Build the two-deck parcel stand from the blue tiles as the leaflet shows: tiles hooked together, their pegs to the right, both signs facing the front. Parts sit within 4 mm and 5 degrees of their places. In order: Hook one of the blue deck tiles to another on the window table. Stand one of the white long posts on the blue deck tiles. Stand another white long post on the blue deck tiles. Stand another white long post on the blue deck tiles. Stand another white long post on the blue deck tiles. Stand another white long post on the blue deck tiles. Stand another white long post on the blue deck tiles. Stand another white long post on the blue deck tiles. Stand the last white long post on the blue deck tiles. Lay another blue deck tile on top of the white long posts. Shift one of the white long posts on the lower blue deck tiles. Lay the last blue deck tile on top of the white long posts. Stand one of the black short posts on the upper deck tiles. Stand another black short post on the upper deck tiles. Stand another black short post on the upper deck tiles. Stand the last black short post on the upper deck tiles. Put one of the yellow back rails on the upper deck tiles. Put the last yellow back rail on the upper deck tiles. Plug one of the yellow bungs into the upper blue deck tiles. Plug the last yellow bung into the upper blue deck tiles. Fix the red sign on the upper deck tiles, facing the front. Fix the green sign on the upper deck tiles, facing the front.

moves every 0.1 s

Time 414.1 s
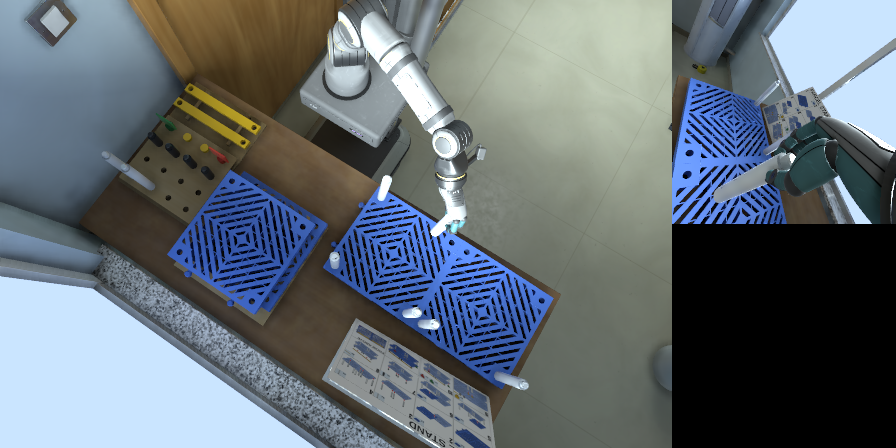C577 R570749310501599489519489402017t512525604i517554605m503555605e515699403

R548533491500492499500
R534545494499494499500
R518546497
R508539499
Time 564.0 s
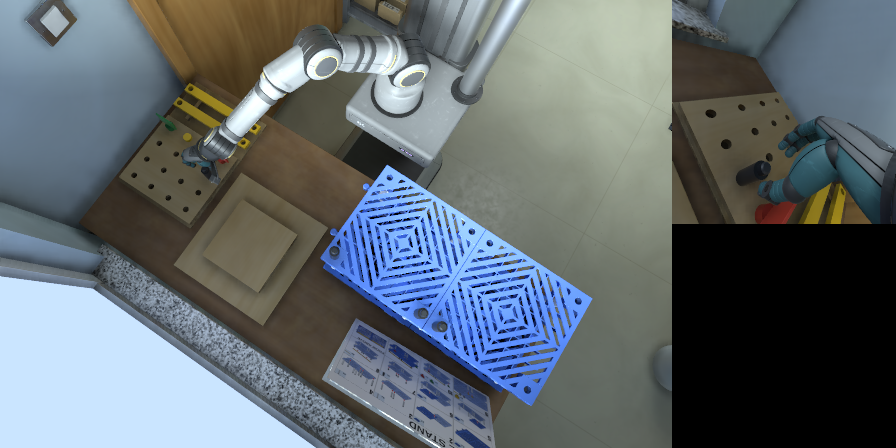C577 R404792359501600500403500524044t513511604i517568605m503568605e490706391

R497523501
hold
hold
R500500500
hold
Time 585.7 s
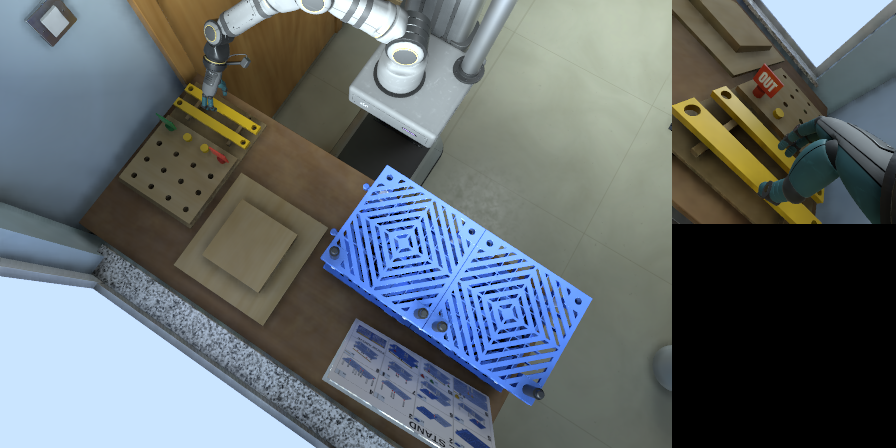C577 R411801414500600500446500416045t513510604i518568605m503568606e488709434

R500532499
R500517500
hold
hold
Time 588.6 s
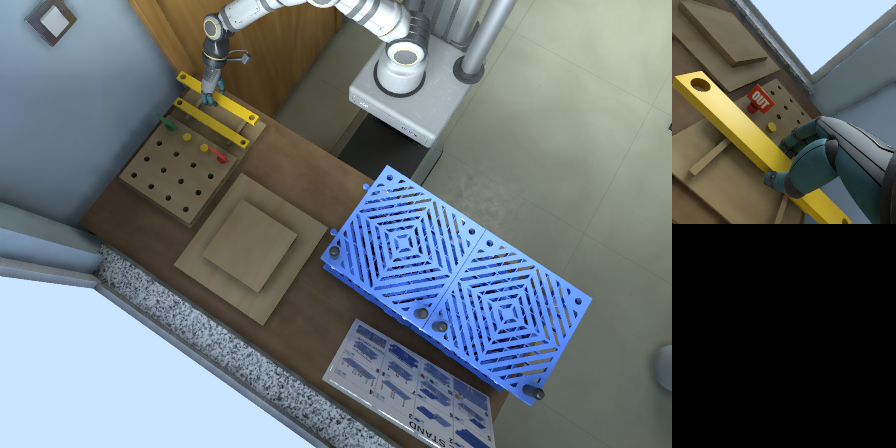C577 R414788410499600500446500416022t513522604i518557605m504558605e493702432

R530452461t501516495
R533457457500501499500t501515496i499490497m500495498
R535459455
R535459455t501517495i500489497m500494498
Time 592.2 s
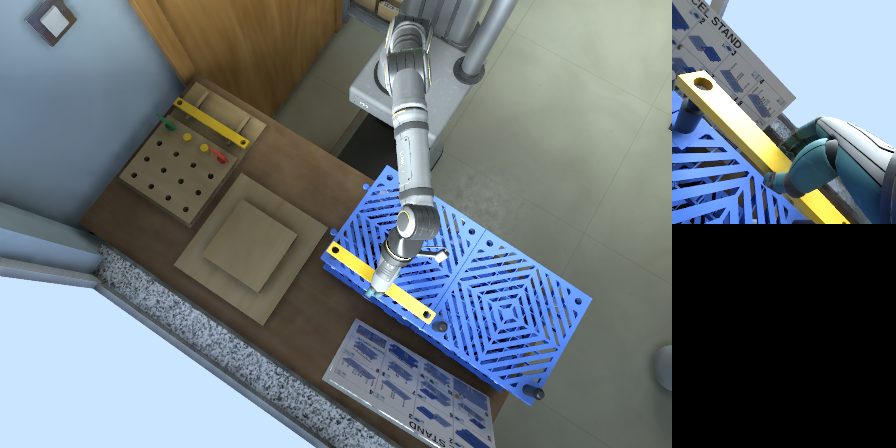C577 R525743273499600500443500418023t513521604i517557605m503557606e536699374

hold
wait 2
R499499502
R498499502
hold
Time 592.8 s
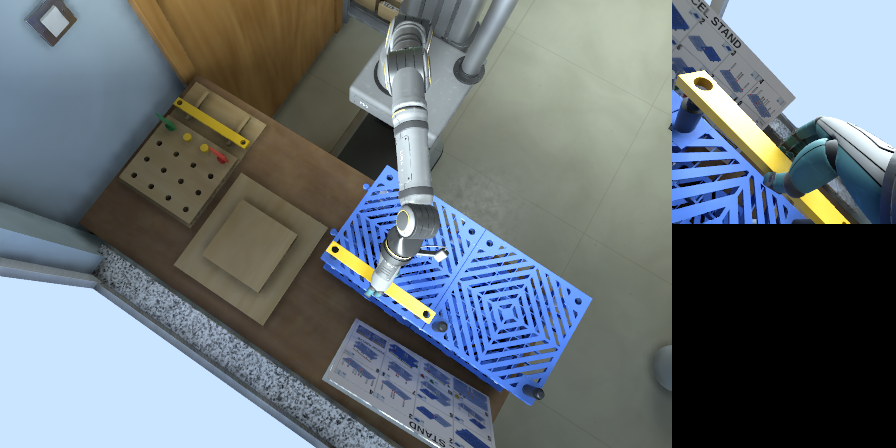C577 R525743273499600500443499418023t513521604i517557605m503557606e536699375

hold
hold
R499502501499500501500
R498505502
R498510502
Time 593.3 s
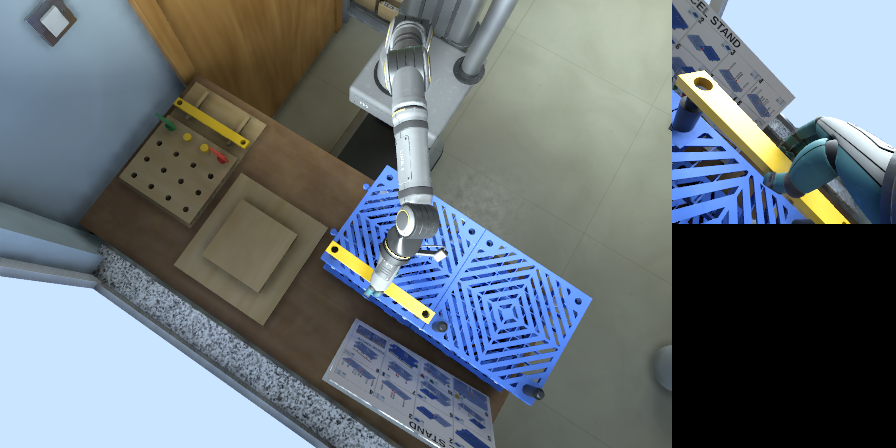C577 R525744273499600499443498418023t513521604i517557605m503557606e536698375

R499512502499499500500
Rt500517495
R499504501
hold
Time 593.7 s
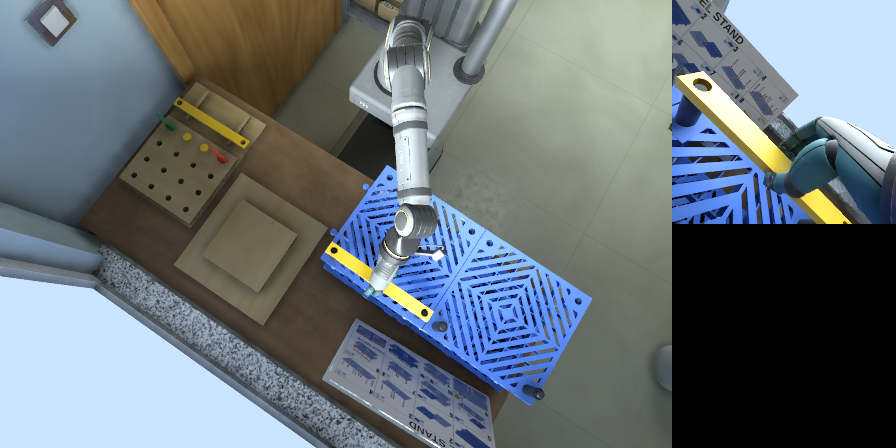C577 R525747273498600498443498418023t513521604i517557605m503557606e536697376

hold
hold
R500502500t501513497i500491498m500495499
R500505500t500504499i500497499m500498499
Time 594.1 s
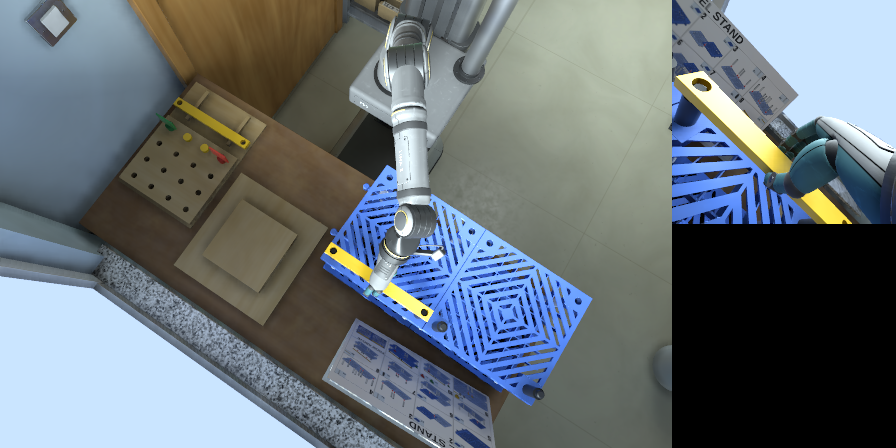C577 R525747273499600498443498418023t512521604i517557605m503557606e536697376

R499506500t500499500i500501500m500501500
R499504501t500499500m500501500
Rt500499500i500502500m500502500
R499498501t500498500i500503500m500503500
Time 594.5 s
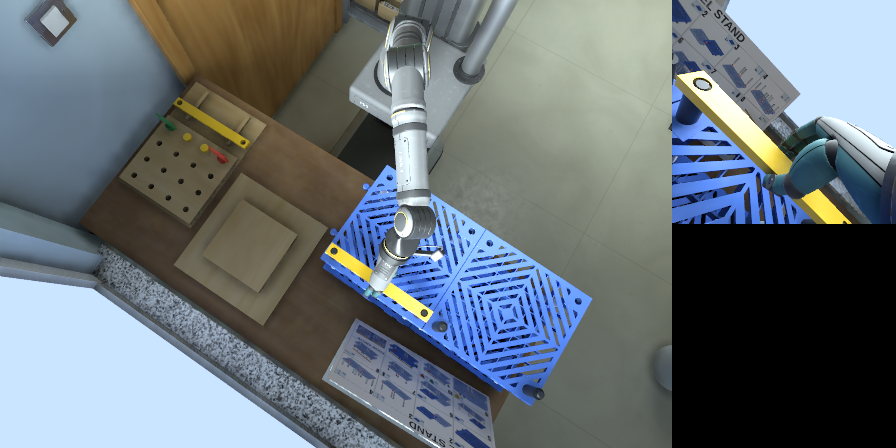C577 R525749273499600498443498418026t512519604i517558605m503558606e536697376

R499487501t500495500i500506500m500506500
R498474502t500491500i500509500m500509500
R493468507
R486471515
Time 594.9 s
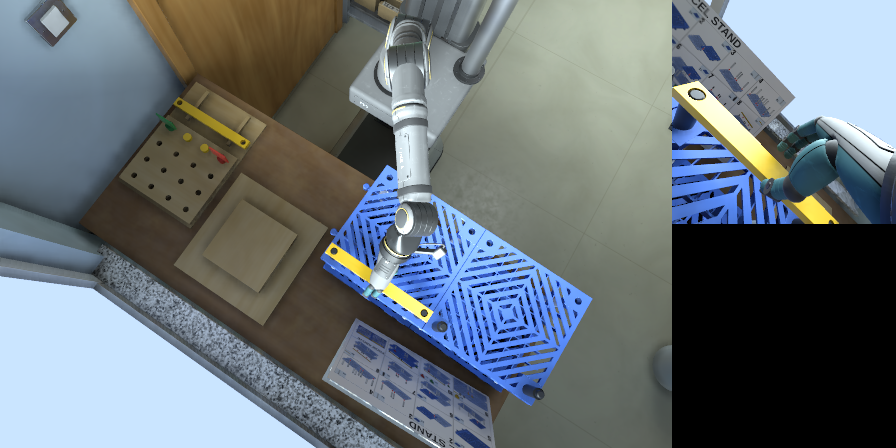C577 R524742274499600498443498418041t512512604i518567605m503567606e536697377

R474481528
R463490540
R455496548e486470544
R452499552e488474544
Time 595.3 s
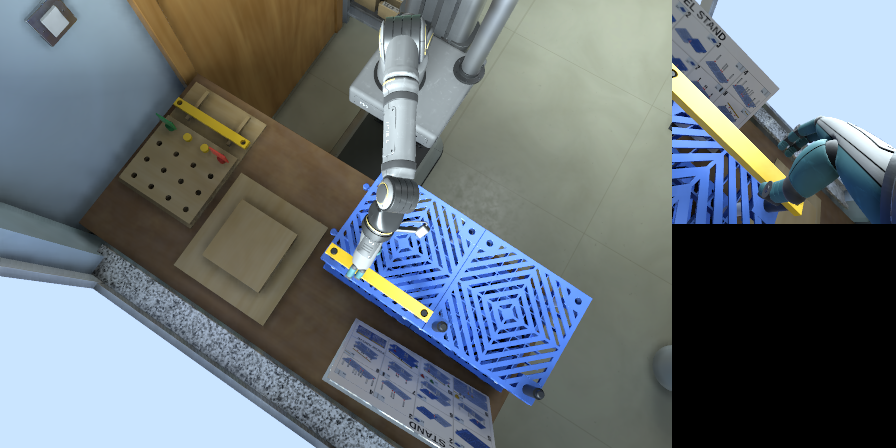C577 R513738285498600498443497418045t512510604i518568605m503568606e532688388

R452500553501500500500
R451500553
R451499553
R451500552
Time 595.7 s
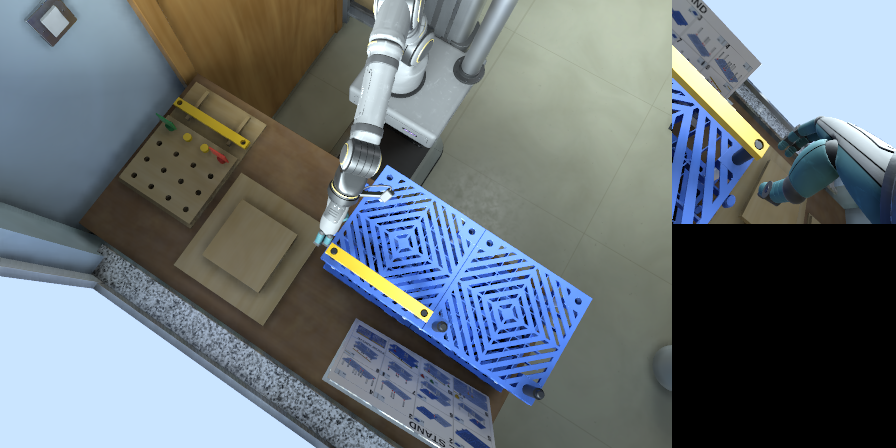C577 R496738303498600498443497418045t512510604i518568605m503568606e530681402

R451501552
R451503552501500499500
R452507552
R452511552
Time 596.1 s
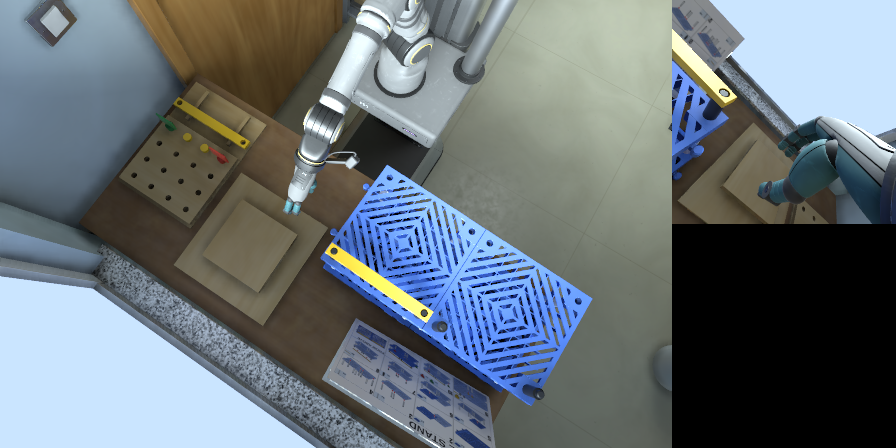C577 R480739321499600498443498418045t512510604i518568605m503568606e532678411

R453517551501499500500
R453521550
R454525549
R455528548
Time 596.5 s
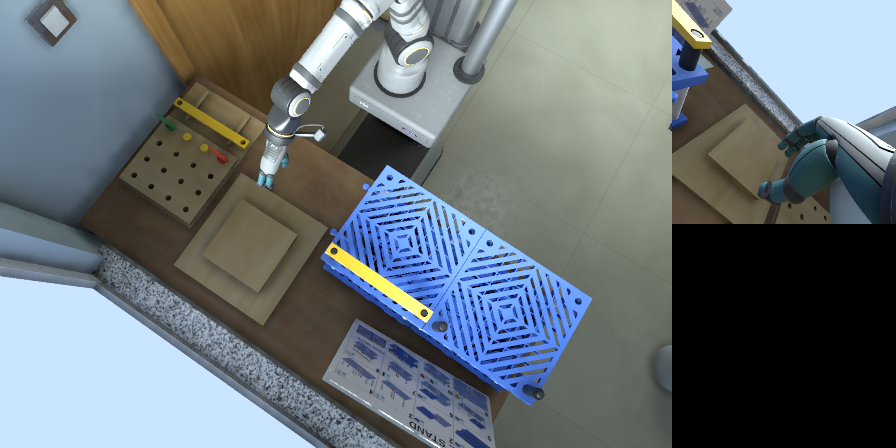C577 R463745338499600499444499417045t512510604i518568605m503568606e529678415

R456529548
R456531547
R456531547
R456530547
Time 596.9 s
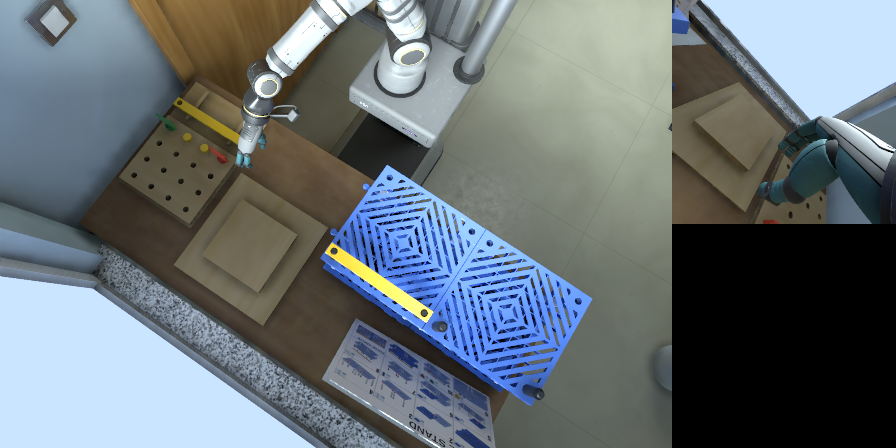C577 R448756354499600499444499417045t512510604i518568605m503568606e521680418

R456530548501499500500e465515518
R456530548
R456531547
R457531547
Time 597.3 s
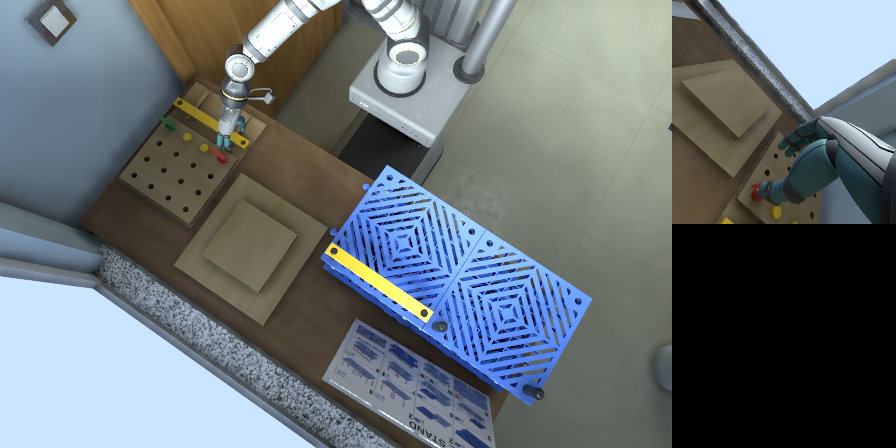C577 R432766371499600500445499417045t512510604i518568605m503568606e509686424

R457530547
R457530547500500500500
R457531547
R457532546
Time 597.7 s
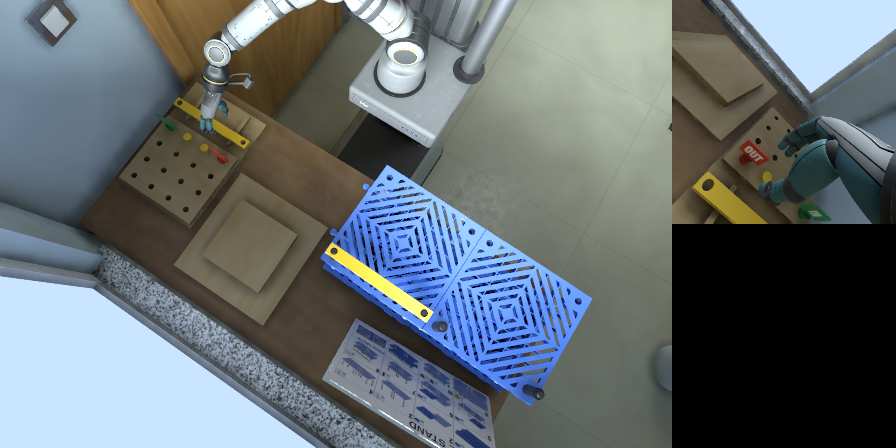C577 R417777387500600500445500416045t512510604i518568605m503568606e497696430

R461538542
R466546536
R477553525
R486554515
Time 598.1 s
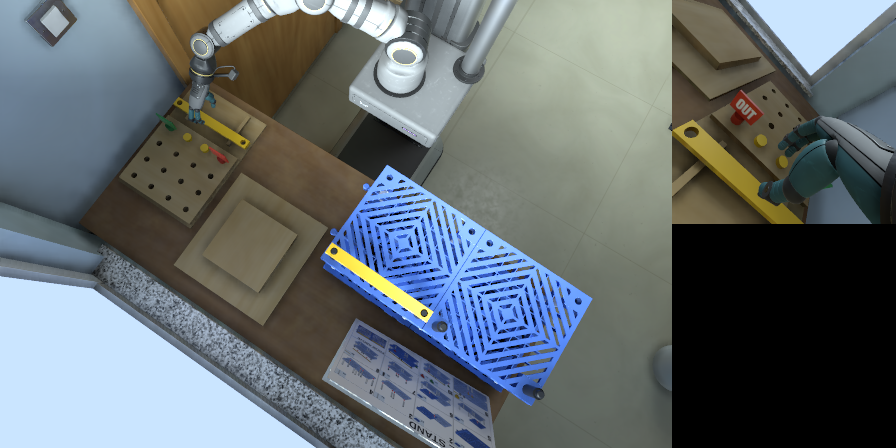C577 R406789399500600500445500416045t512510604i518568605m503568606e487712435

R494548506
R498538502
R499523500
hold
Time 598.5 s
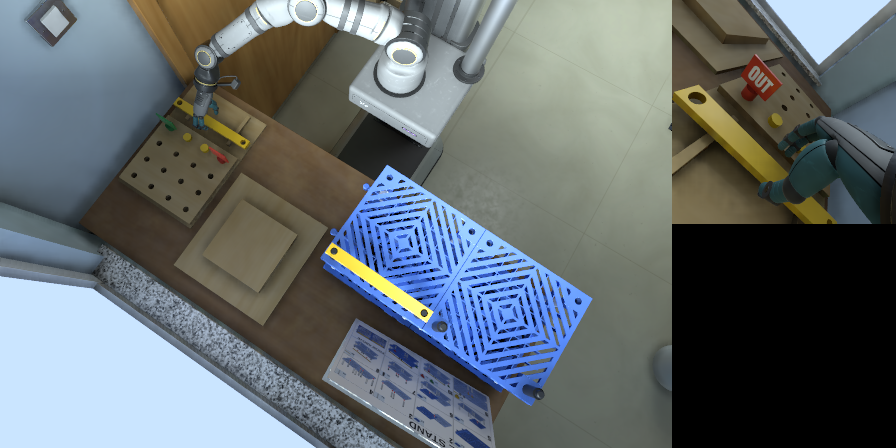C577 R403806402500600500445500416045t512510604i518568605m503568606e483722436

R500502499
hold
hold
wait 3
R501500499
